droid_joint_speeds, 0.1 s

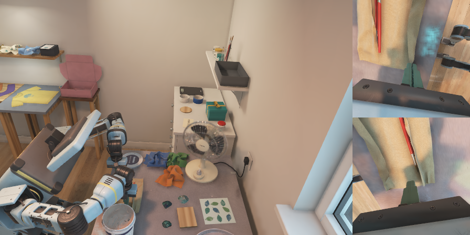R joints 150 25 -97 93 -74 90 -23, 558 -95 42, 0 0 -100, 100 0 0, 0. L joints 144 38 -88 120 -79 85 -8, 471 105 32, 7 -14 -99, -100 0 -7, 2. Torso joints 165. Base. Camera 786 -988 1129, 0 86 -52, 100 3 6

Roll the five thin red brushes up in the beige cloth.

[-0.01, 0.06, 0.04, 0.05, 0.04, -0.04, 0.02, 0.69, 0.00, 0.00, 0.00, 0.00, 0.00, 0.00, 0.00, 0.97, 0.000, 0.000, 0.000, 0.00]
